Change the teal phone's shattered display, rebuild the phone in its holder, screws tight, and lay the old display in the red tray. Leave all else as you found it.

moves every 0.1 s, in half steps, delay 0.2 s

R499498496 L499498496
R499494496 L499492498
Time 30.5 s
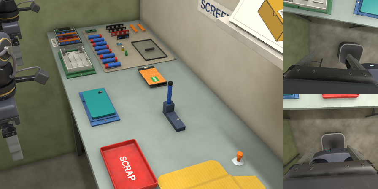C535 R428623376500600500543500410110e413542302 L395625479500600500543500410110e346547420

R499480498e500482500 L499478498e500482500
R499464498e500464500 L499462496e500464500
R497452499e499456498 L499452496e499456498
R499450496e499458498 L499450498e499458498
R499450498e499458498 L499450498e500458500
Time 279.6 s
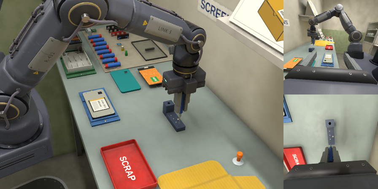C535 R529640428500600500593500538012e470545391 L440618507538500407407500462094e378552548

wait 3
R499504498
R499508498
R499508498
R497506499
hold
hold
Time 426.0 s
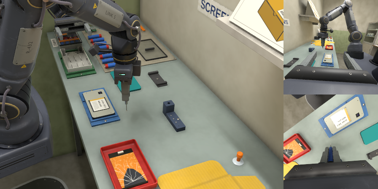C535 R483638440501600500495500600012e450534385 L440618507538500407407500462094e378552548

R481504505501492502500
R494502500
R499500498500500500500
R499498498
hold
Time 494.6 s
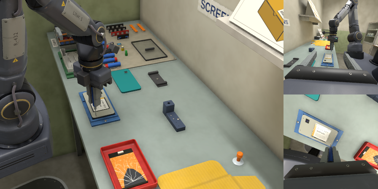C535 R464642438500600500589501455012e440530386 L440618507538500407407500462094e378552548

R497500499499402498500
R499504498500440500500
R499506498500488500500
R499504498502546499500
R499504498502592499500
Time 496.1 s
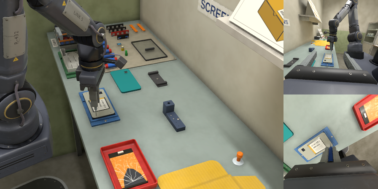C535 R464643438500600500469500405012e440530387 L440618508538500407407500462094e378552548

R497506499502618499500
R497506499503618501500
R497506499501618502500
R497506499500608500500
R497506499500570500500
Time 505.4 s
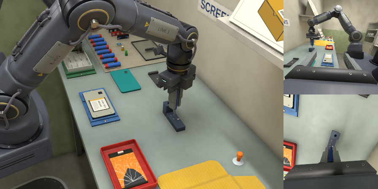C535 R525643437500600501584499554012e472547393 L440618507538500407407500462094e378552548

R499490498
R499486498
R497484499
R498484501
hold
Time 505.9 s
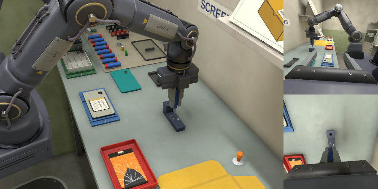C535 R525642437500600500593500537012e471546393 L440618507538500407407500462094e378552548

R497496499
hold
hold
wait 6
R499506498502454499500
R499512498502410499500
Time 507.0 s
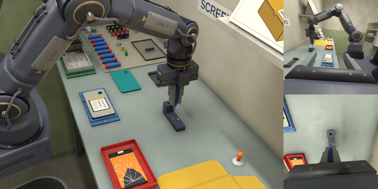C535 R525640437500600500593500537012e471545393 L440618507538500407407500462094e378552548

R497512499500398500500
R497506499500404500500
R497502499500442500500
R499500498500480500500
hold
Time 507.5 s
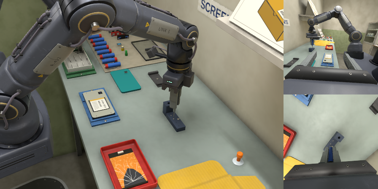C535 R525643437499600500539500592012e473548390 L440618507538500407407500462094e378552548

hold
R497500499
R497504499
R497504499
R497502499500508500500
R498500501499544498500
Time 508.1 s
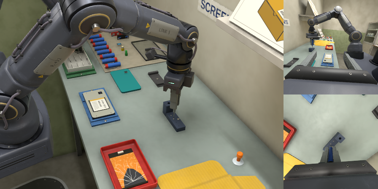C535 R525643437499600500538500593012e474549390 L440618507538500407407500462094e378552548

R498500501500584500500
R498500501500602500500
R499500498500598500500
R499498498500560500500
R499494498500522500500
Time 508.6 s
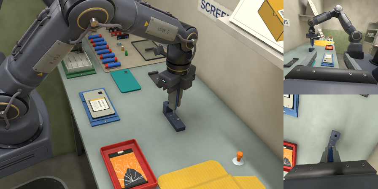C535 R525644437500600500585500553012e472546393 L440618507538500407407500462094e378552548

R497490499
R497486499
R498484501
R500484500
hold
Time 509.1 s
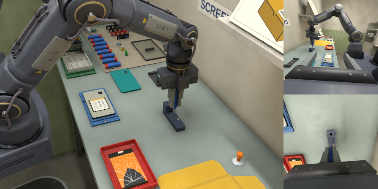C535 R525642437500600500593500537012e471545394 L440618507538500407407500462094e378552548

R497496499
hold
hold
hold
hold
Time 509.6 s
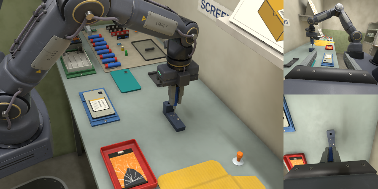C535 R525640437500600500593500537012e470545393 L440618507538500407407500462094e378552548

hold
R480490510500488500500
R457482523500472500500
R431484539500456500500
R413492552500444500500e481488496
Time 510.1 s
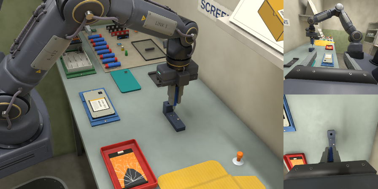C535 R522639439500600500590500543012e468543393 L440618507538500407407500462094e378552548

R402496558500434500500
R399498560500430500500
R399498560500432500500
R395498561501432502500
R397498560501432502500
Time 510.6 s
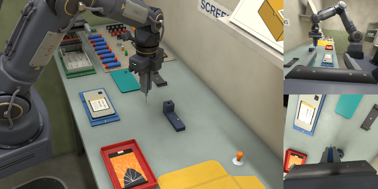C535 R498637453500600500552500586012e464540394 L440618507538500407407500462094e378552547

R399500560501432502500
R403504556503440501500
R414508550502450499500
R435510537500466500500
R455508523501482502500
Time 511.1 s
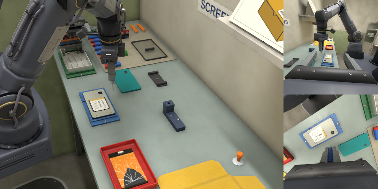C535 R470638470500600500493500600012e465540403 L440618508538500407407500462094e378552548

R478504510501492502500
hold
hold
hold
hold
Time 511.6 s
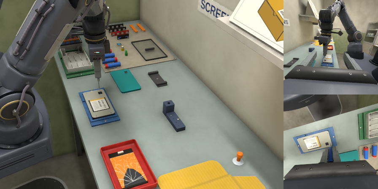C535 R462640474499600500479500598012e466541407 L440618508538500407407500462094e378552547

hold
hold
R501498497
hold
hold
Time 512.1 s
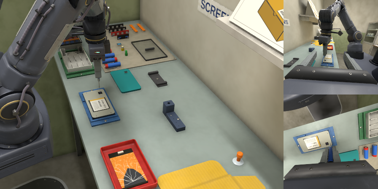C535 R462640474499600500479500598012e466541407 L440618508538500407407500462094e378552547

R499500498
hold
hold
hold
hold
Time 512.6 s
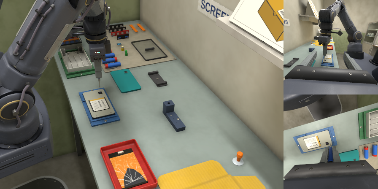C535 R463640474499600500479500598012e466541407 L440618508538500407407500462094e378552547

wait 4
R499502498
R499506496
R499508496
R499506498
hold
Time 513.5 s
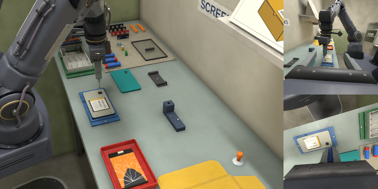C535 R463641474499600500479500598012e467541407 L440618508538500407407500462094e378552547

R497500499
R497500499
hold
hold
R499500498
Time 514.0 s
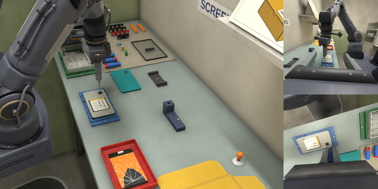C535 R463642474499600500479500598012e467542407 L440618508538500407407500462094e378552547

R500502500
hold
R499502498501508497500
R499502498501550497500
R499502498500594500500
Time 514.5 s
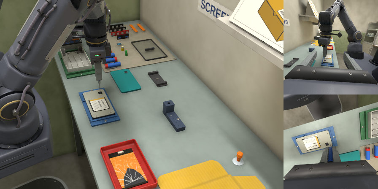C535 R463642474500600500482500598012e467542408 L440618508538500407407500462094e378552547

R499502498500612500500
R499500498500606500500
R499500498500568500500
R499500498500522500500
hold
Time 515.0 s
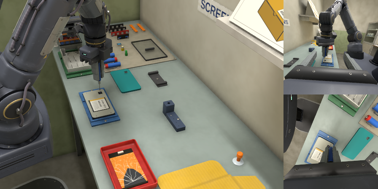C535 R463643474500600500562500579012e462538410 L440618508538500407407500462094e378552548

R499500498500500500500
R499500498500508500500
R499502498500546500500
R499502498500588500500
R499502498500608500500
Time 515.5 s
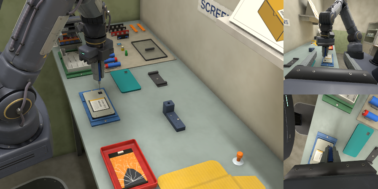C535 R463643474500600500574500567012e461538411 L440618508538500407407500462094e378552548

R499502498500612500500
R499502498500610500500
R499502498500614500500
R499502498500612500500
R499502496500614500500
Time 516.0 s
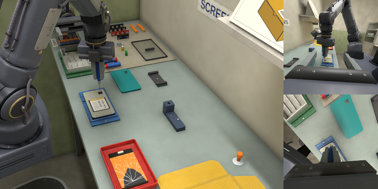C535 R463643474500600500595500470012e454534414 L440618508538500407407500462094e378552548

R499502496500610500500
R499502496501612502500
R499502496501612502500
R499502498500614500500
R499502498500612500500
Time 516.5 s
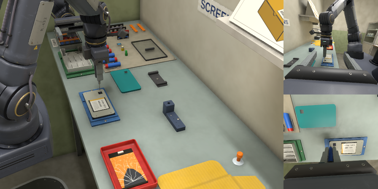C535 R463643474500600501520501402012e448532417 L440618508538500407407500462094e378552548

R499502498500612500500
R499502496500612500500e482496515
R499502496500614500500
R499502498500612500500
R497502499500604500500
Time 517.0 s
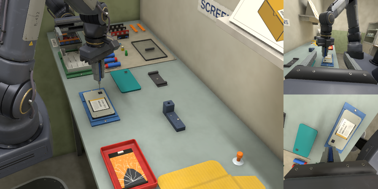C535 R463643474500600500424500435012e442530421 L440618508538500407407500462094e378552548

R497502499500566500500
hold
R499502498500504500500
hold
hold
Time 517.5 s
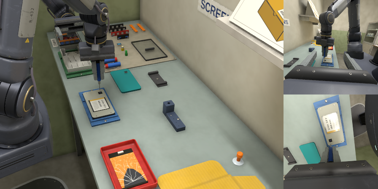C535 R463643474500600500402500480012e438530423 L440618508538500407407500462094e378552548

R499500498
R499496496501490497500
R499496498501452497500
R497496499500410500500
R499498498500392500500
R499498498500386500500
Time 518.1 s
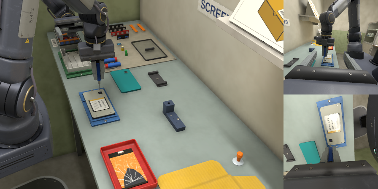C535 R463642474501600500410501457012e440530421 L440618508538500407407500462094e378552548

R499500498500386500500
R500500500500388500500
R499498498500390500500
R499498498500388500500
R499500498500390500500
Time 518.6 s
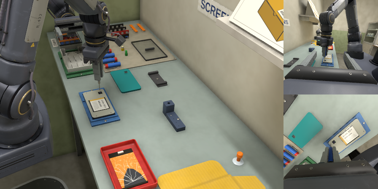C535 R463642474500600500496500400012e447532417 L440618508538500407407500462094e378552548

R499500498500388500500
R497498499500388500500
R497498499500388500500
R499498498499388498500
R499500498499388498500
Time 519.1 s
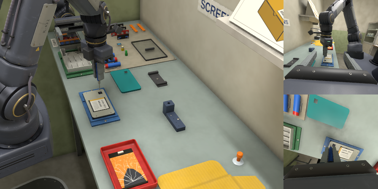C535 R463642474500600500585500448012e454534414 L440618508538500407407500462094e378552548

R497500499500386500500
R497500499500388500500
R499498498500386500500
R499498496500386500500
R499500496500388500500
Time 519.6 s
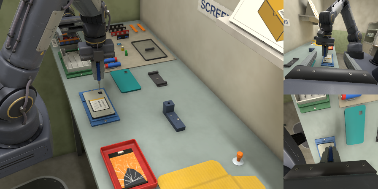C535 R463642474500600500587500549012e459537411 L440618508538500407407500462094e378552548

R499500498500386500500
R497498499500386500500e530520489
R499500496500396500500
R499504498502434499500
R499506498500486500500
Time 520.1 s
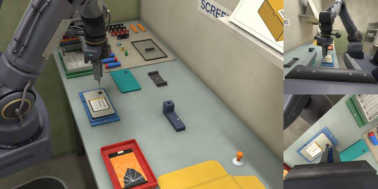C535 R463642474500600500498500600012e466541408 L440618508538500407407500462094e378552548

R497504499500544500500
R499504498500592500500
R499504498500612500500
R499504498500616500500
R499504498500614500500
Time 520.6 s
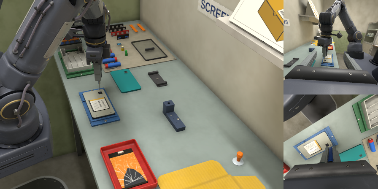C535 R463643474500600500524500597012e464539410 L440618507538500407407500462094e378552548

R499504498500614500500
R499504498500614500500
R499504498500618500500
R499504496500618500500
R499504496501614502500
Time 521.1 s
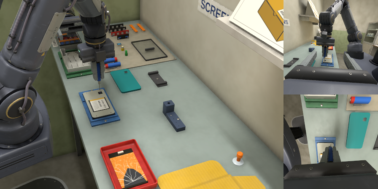C535 R463643474501600500597499525012e457536413 L440618508538500407407500462094e378552548

R499504496501616502500
R499504496500618500500
R499504496500614500500
R499504496501616502500
R499504496501616502500
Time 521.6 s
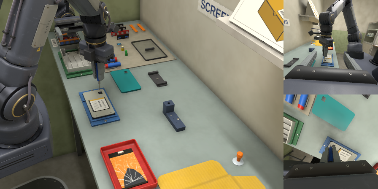C535 R463643474501600500569500427012e451533416 L440618508538500407407500462094e378552548

R499504496501616502500
R499504496500614500500
R499504496500614500500
R499504496500616500500
R499504496501616502500
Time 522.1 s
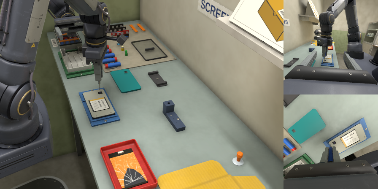C535 R463643474501600500469501405012e444531419 L440618508538500407407500462094e378552548

R499504496501616502500e479498519
R497504497500608500500
R497502499500570500500
R499502498500524500500
R499504498500506500500
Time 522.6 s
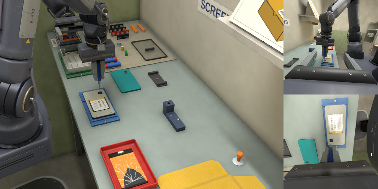C535 R463643474500600500403500475012e438530423 L440618508538500407407500462094e378552548

hold
R499502498
R499498498
R499496498500494500500
R499494498500454500500
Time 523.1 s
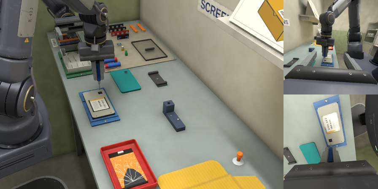C535 R463643474500600500402500479012e437530423 L440618508538500407407500462094e378552548

R501496497500410500500
R501498497500394500500
R499498498500390500500
R497498499500388500500
R499500498500388500500
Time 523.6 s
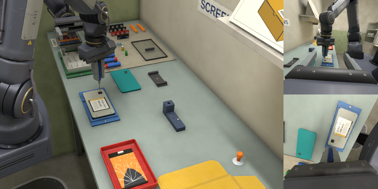C535 R463642474500600500445500417012e443530420 L440618508538500407407500462094e378552548

R499500498500386500500
R499498498501390502500
R497498499500390500500
R500500500500388500500
R500500500500386500500
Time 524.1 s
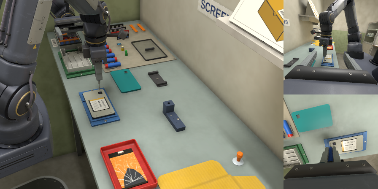C535 R463642474500600500546500411012e449532416 L440618508538500407407500462094e378552548

R499498498500388500500
R497498497500388500500
R497500499500388500500
R497500499500390500500
R499498498500386500500
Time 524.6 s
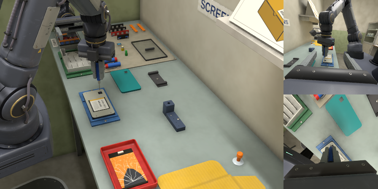C535 R463642474500600500600500498012e456535413 L440618508538500407407500462094e378552548

R499498496500388500500
R499500498502388499500
R497500499502390499500
R497498497500390500500
R499498496500390500500e530518489
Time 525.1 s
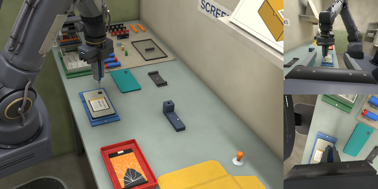C535 R463642474500600500549500587012e461538410 L440618508538500407407500462094e378552548

R499500498500394500500
R499504498500436500500
R499506498500484500500
R497504499500544500500
R497504499500590500500
